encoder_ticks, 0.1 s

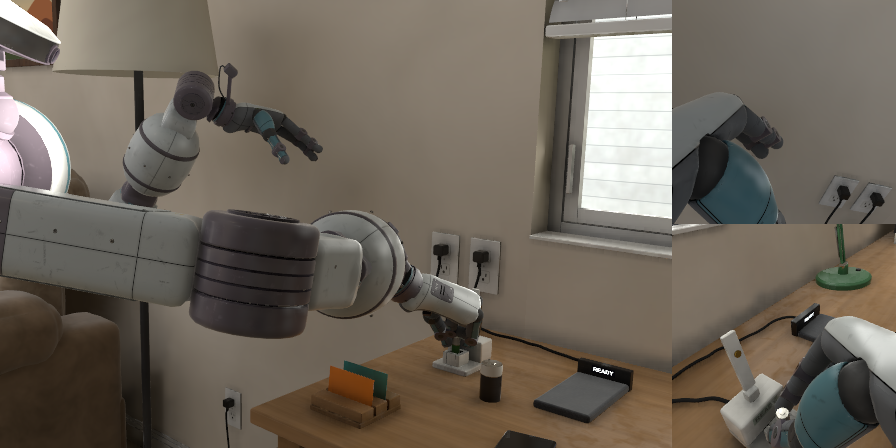R joints 120 20 -97 91 -144 58 -56, 884 161 57, 22 55 -81, 93 -36 0, 1, tips 21 43 153, 24 73 156, 9 56 80. L joints 42 60 37 134 49 -93 91, 608 517 358, 69 -33 -65, -48 -87 -7, 119, tips 21 13 152, 30 -130 154, 6 -130 154. Torso joints 289. Camera 591 -1012 450, 6 99 -16, 100 -6 2
3411,2272,946,3089,411,2714,1411,1,21,43,153,24,73,156,9,56,80,2525,2733,2467,3571,2607,989,3080,119,21,13,152,30,-130,154,6,-130,154,289

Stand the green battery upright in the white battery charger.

3411,2272,946,3089,411,2714,1411,2,21,42,153,24,74,155,9,56,80,2525,2733,2468,3572,2608,989,3080,119,21,13,152,30,-130,154,6,-130,154,289
